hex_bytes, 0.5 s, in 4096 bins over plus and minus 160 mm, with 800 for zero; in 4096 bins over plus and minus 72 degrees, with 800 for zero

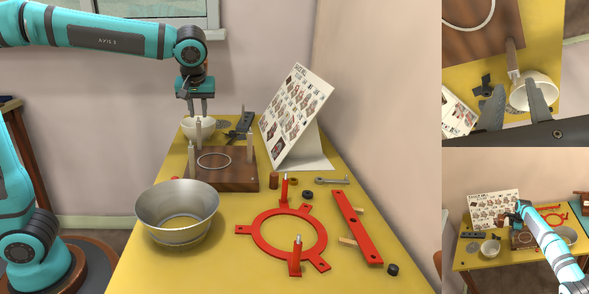R -76 299 875, 2 93 37, -100 0 5, 27. Base. Camera 455, -1 43 90, 100 2 0

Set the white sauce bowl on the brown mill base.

4AC77CAE9804963B94C04800800800
